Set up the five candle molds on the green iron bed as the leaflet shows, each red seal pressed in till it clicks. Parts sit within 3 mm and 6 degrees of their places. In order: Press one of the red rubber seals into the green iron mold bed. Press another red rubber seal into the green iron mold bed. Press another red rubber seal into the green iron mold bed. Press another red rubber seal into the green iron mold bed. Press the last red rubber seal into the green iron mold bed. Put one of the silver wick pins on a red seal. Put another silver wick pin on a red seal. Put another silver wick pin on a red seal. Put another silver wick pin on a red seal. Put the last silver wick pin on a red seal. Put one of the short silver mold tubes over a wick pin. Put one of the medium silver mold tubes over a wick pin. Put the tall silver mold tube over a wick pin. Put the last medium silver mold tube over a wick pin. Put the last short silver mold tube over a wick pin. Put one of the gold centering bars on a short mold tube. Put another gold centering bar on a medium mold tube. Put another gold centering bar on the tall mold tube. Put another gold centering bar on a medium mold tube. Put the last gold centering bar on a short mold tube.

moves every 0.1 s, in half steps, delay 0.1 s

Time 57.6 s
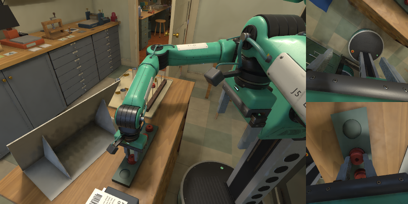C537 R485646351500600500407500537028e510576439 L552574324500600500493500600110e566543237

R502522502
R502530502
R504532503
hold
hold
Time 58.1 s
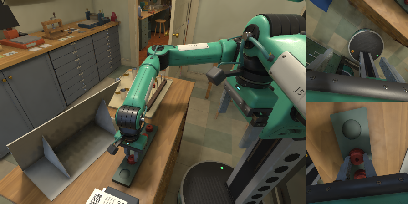C537 R485646351499600500407499537028e510576439 L553574324500600500493500600110e566544237

hold
R504520503
R504512503
R504506503
R504500503
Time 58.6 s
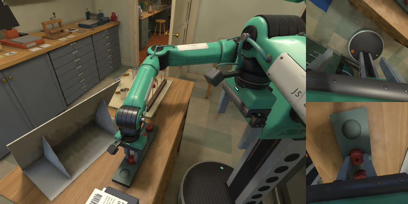C537 R485646351499600500407499537028e510576439 L552574324500600500493500600110e566544237

R504498503
R504496503
R504494503
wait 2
R502494502500500500524
hold
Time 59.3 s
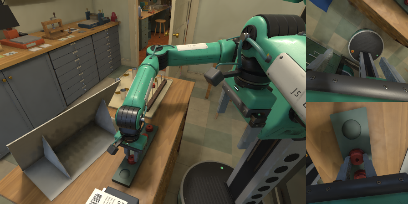C537 R485646351499600500407499537028e510576440 L552574324500600500493500600110e566543237

hold
hold
R505482507500498498500
R508450513
R517428535500494500500
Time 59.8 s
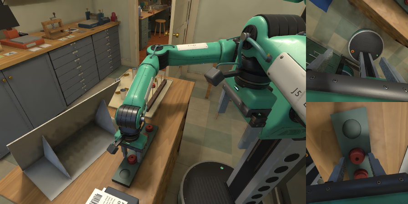C537 R485643352500600500407500536052e510573441 L552574324500600500493500600110e566543237

R532430563500490500500e499454566
R538442586500488500500
R539458598500486500500
R538472604500484500500
R535480608500484498500
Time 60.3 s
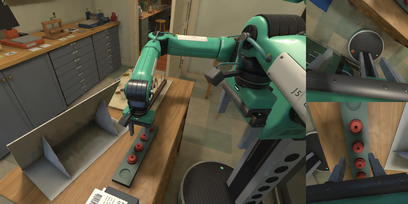C537 R493628371499600500404499526052e512564465 L552574324500600500493500600110e566543237

R531484609500484498500
R529488611500484498500
R527490613500484500500
R522488614502486500500
R518488614502486498500e557492599
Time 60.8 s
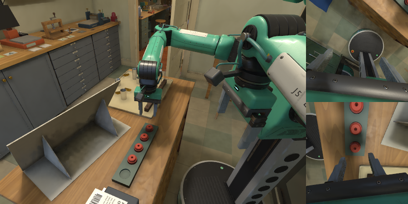C537 R501624400499600499401499512052e523562493 L552574324500600500493500600110e566544237

R516488613500484498500e564492594
R516490613500484500500e570494591
R515488611500484500500
R513488611502484500500
R510488613502484500500
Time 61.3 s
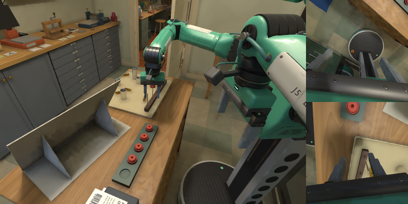C537 R504622427499600499400499499052e539561514 L552574324500600500493500600110e566543237

R508488612502484498500
R508488612500484498500
R506488612500486500500
R505488610502486500500
R503490609502484500500
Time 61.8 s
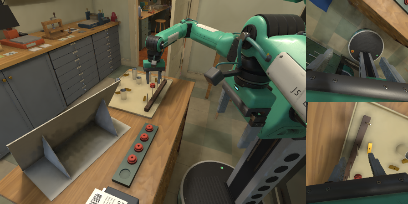C537 R506618460500600499401500483052e567563534 L552574325500600500493500600110e566543237

R502496611502484500500
R503510609502486500500
R501526605500486500500
R501548591500486500500
R500572573502490500500
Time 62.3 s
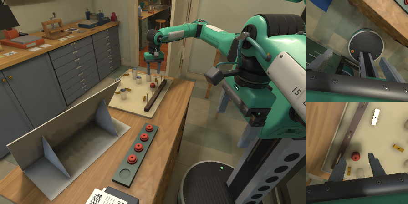C537 R506622489500600499405500469052e585566541 L552574325500600500493500600110e566544237

R499584550502494500500
R500582526502496500500
R503560508
R504528501
R502502498500500502500
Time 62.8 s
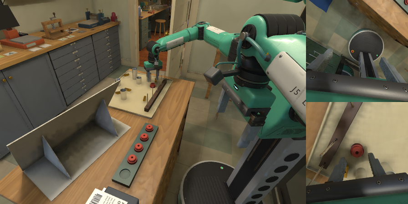C537 R506641499501600500406501465052e587569541 L552574325500600500493500600110e566544237

hold
hold
hold
Re494492499 Le498502502
R501498496
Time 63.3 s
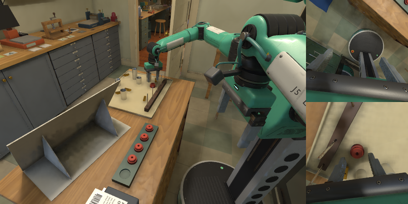C537 R506641499500600500406500465052e587568541 L552574325500600500493500600110e566544237

hold
R503498496
hold
hold
R503516496
R505532495
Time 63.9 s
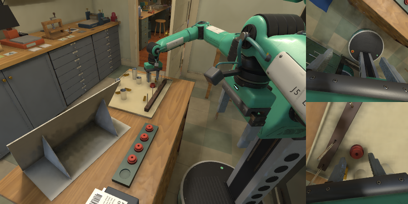C537 R506641498500600500406500465052e586568541 L552574325500600500493500600110e566544237

R505534497
R502522498
R502512498
hold
hold
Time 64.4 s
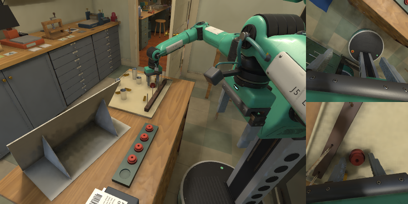C537 R506648498500600500406500465052e585569541 L552574325500600500493500600110e566544237

hold
R502496498500500500460
R502498498500500500460
R502498498500500500460
R502498498500500500471
hold
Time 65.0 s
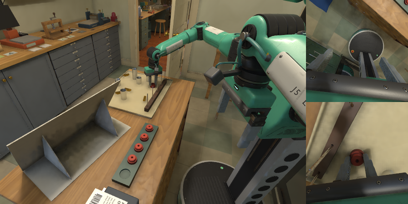C537 R506648498500600500406500465028e585569541 L552574325500600500493500600110e566544237

hold
R502480498
R501446496
R504416486500502500500
R506402475500504500500
R508402457500506500500
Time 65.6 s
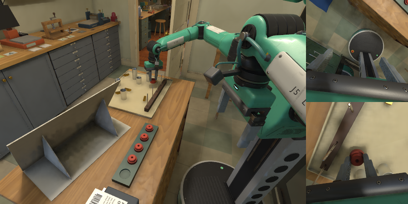C537 R507636496500600500406500466028e587568541 L552574325500600500493500600110e566544237

R509412437500508500500
R508432414500510500500
R506454400500512498500e436480479
R503472393500512498500
R499486391500514500500
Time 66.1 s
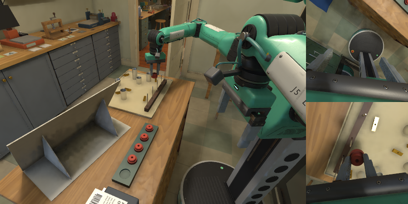C537 R508618475500600500403500474028e579564539 L552574325500600500493500600110e566544237

R497496391500514500500
R495500390498514500500
R493504390498514500500
R490504387498514500500e408490439
R487502389500514500500e409486431
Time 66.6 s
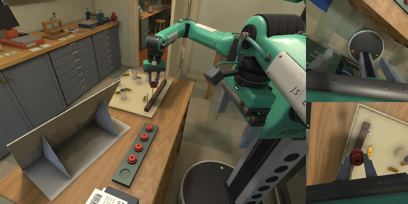C537 R506618446500600500401500487028e556562528 L552574325500600500493500600110e566544237

R485502389500514502500e412488423
R485504391500514502500
R483502393498514500500
R481502392498514500500
R479502394500514502500
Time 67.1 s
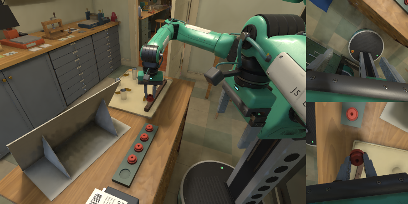C537 R501619417501600500400501501028e533559507 L552574324500600500493500600110e566544237

R477504392500514502500e439496401
R477504394498514500500
R477502394498514500500
R474502395500514502500
R472502397500512502500
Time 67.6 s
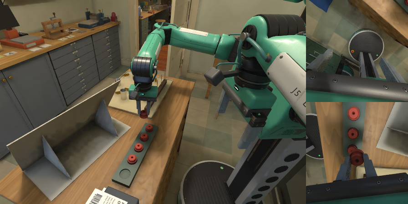C537 R493620385501600500401501515028e515559475 L552574324500600500493500600110e566543237

R472502395500512502500
R472504395500514502500
R470506397498514502500
R470514401498514502500
R469524403500514502500
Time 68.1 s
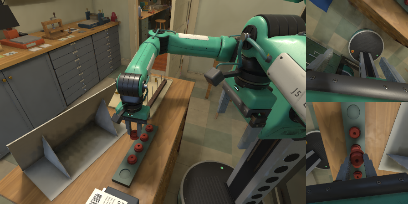C537 R486622359501600500404501526028e510561451 L552574324500600500493500600110e566543237

R470540409500512502500
R475556420498510502500
R480570441498508502500
R486574468500506502500
R493558489
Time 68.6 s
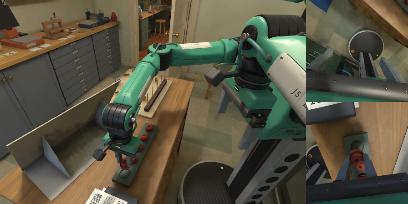C537 R479638337500600500407500536028e512571423 L552574324500600500493500600110e566543237

R498526500
hold
R501498504
hold
hold
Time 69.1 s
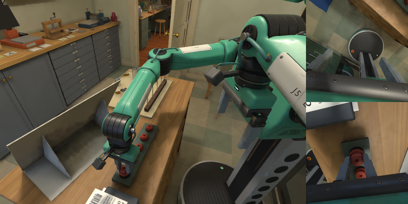C537 R479641336500600500407500536028e512573422 L552574324500600500493500600110e566543237

hold
R503500506
hold
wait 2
R502506500
R502516500
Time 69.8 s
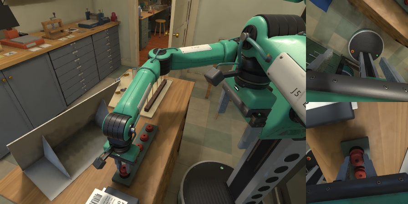C537 R479642337500600500407500536028e512574423 L552574324500600500493500600110e566543237

R502518500
R502514500
R502514502
R502518502
R501522504
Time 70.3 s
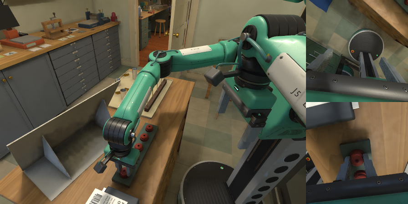C537 R479646336500600500407500536028e513576422 L552574324500600500493500600110e566543237

R501532504
hold
R501532504
hold
hold
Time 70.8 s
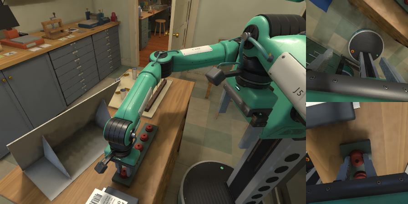C537 R479647336499600500407499536028e513576422 L552574324500600500493500600110e566544237

R501520504
R501512504
R501506504
R501500504
R501498504
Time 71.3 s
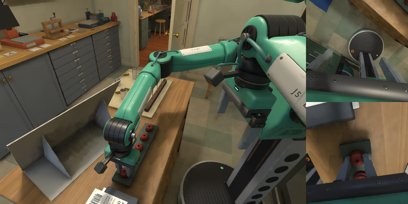C537 R479647336500600500407500536028e513576422 L552574324500600500493500600110e566544237

R501496504
hold
R502494502
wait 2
R502494502500500500517
hold
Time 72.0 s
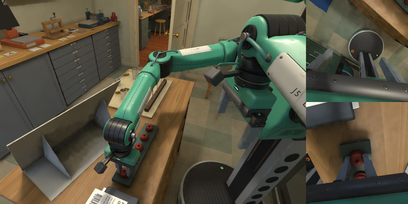C537 R479646336499600500407499536043e513576422 L552574324500600500493500600110e566543237

hold
hold
R505480505
R509448509498502500500
R519422525498504500500
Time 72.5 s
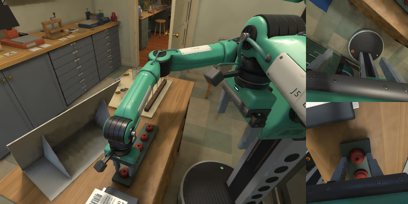C537 R479643337500600500407500536045e513575422 L552574324500600500493500600110e566543237

R536418545500508500500
R547426565500510500500e490450573
R556444579500512498500
R560460589500514498500
R562470594500516498500
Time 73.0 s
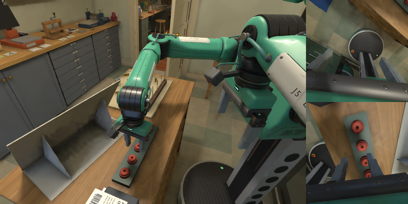C537 R490625351499600499410500544045e510563440 L552574324500600500493500600110e566544237

R559478597502516498500
R556482601502516498500
R552484604500514498500
R548484606500514498500
R540486607502516498500
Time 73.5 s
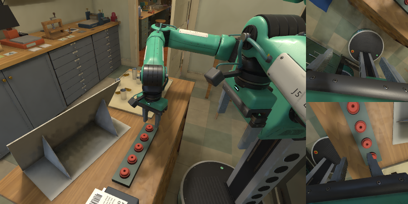C537 R504620377499600499417500556045e513558467 L552574324500600500493500600110e566544237

R531486611502516498500
R523486612500516498500e548492604
R512484615500516500500e556494605
R500486613500514500500e561496597
R488488611502514498500
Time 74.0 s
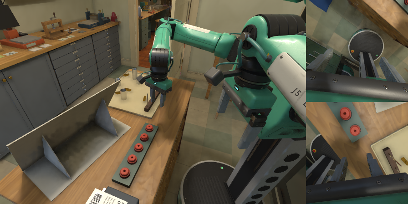C537 R510616409499600499427500569045e528556501 L552574324500600500493500600110e566544237

R474494610502516498500
R461500606500516500500
R457516587500514500500
R463532563502510500500
R475532537502506500500
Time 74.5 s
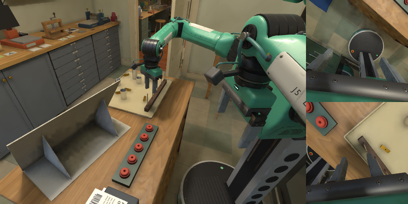C537 R501617433500600499436501577045e541559516 L552574325500600500493500600110e566544237

R490516515
hold
R502498500
hold
R500510498500500500487
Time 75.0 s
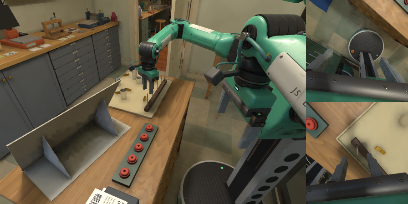C537 R499621436500600500437500578045e543561518 L552574324500600500493500600110e566544237

R501528496e491506491
R501544496
R502552498
R504550501
R504538501
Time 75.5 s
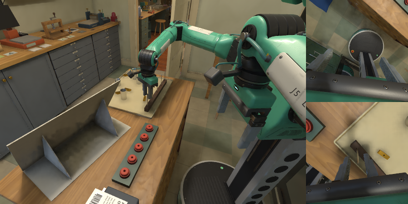C537 R498632435500600500437500578032e542565517 L552574324500600500493500600110e566544237

R502522500
hold
hold
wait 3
R502498498
hold
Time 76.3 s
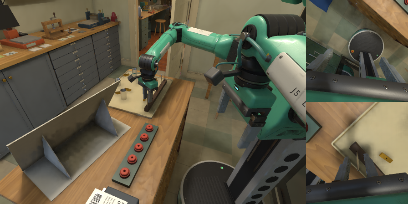C537 R498635436500600500437500578032e542566517 L552574325500600500493500600110e566544237

hold
hold
R502498498500500500468
hold
hold
hold
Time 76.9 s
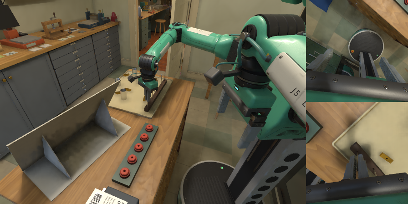C537 R498635435500600500437500578003e541566517 L552574325500600500493500600110e566544237

hold
hold
R504482501
R504454501
R513430492500496500500
R532424476500488500500e495466493
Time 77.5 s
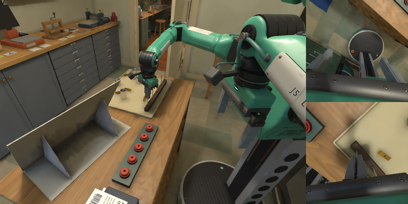C537 R499629435500600500437500578003e542565517 L552574325500600500493500600110e566544237

R543442454500480500500e481468479
R546470430500472500500
R535492412500468500500
R516504403500466500500
R496510400500466500500
